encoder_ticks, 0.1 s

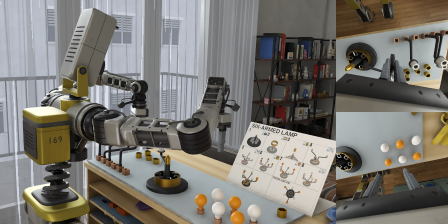R joints 97 70 -73 106 99 -112 36, 390 -350 267, 0 0 -100, 3 -100 0, 60. L joints 116 37 -108 110 -69 84 47, 392 131 209, -3 1 -100, 36 93 0, 11. Torso joints 442. Base. Camera -500 -1215 613, 61 77 -18, 79 -62 3
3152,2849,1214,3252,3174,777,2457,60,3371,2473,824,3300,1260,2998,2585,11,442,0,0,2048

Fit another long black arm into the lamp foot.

3151,2850,1214,3253,3174,778,2457,60,3353,2364,851,3223,1267,2992,2523,0,443,0,0,2048
